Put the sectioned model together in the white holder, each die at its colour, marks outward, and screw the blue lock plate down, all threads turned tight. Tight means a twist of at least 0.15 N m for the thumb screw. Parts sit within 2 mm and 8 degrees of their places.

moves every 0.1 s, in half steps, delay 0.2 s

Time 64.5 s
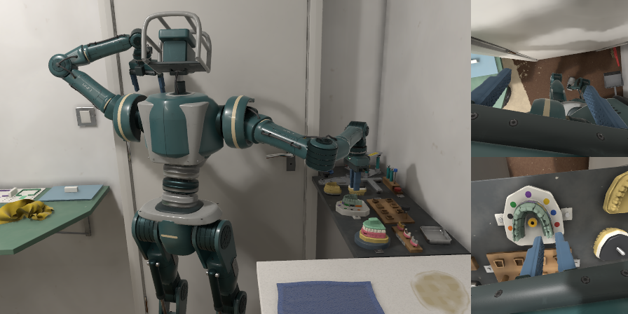C517 R607642599500600500485500599019e563590538 L414557664505595531593507465110e341529640

R499490555502496501500
R499498575502496501503
R499502598502496501500e550478567
R500502614504494502503e553470582
R499500620504494500500e548464588
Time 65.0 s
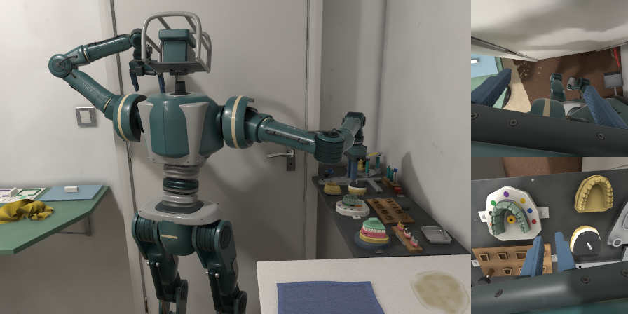C517 R607638613500600501483499598020e571587547 L414557664505595531593507465110e341529640

R500502618504494500500
R500500618504494500500
R498502617504494502504
R499502620504494502500
R499502620504494500500
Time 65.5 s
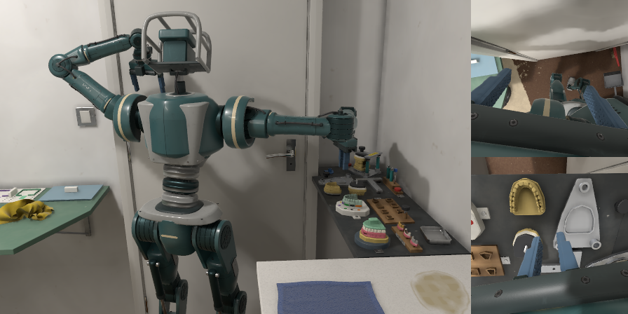C517 R607638645499600503477496597023e584577572 L415557664505595531593507465110e341529640

R500502618504492500500
R500500614504494500500
R498500604504494500500e482490605
R501504585503496499503
R500508563503498499500
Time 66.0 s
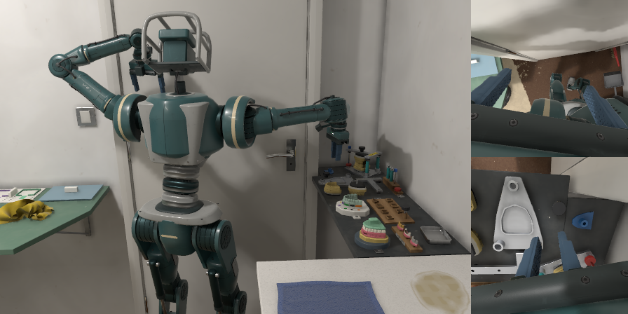C517 R607638678498600506472494596027e585570604 L415557664505595531593507465110e341529640

R500516545502498501500
R501528530
R500536518
R500538509501498498500
R501530503
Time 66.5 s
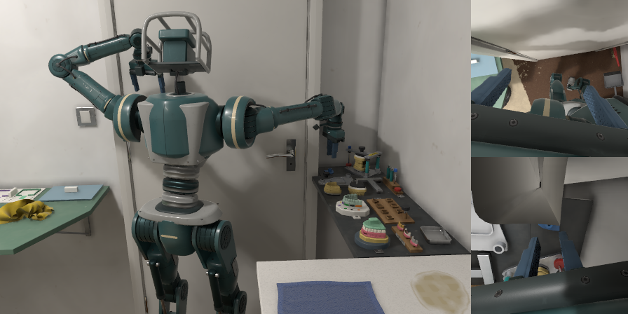C517 R607642694497600507469492595030e580572623 L415557664505595531593507465110e341529640

hold
R501502498
hold
hold
hold
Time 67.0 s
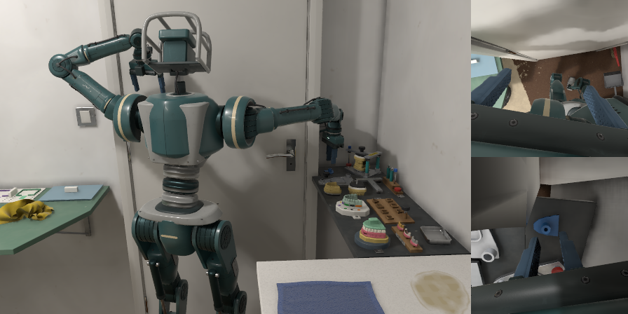C517 R607648695498600508468492594030e579575624 L415557664505595531593507465110e341529640

R495518497498498508500
R491534496497498516500
R493540496496498513500
R496536498497498505497
R498522499
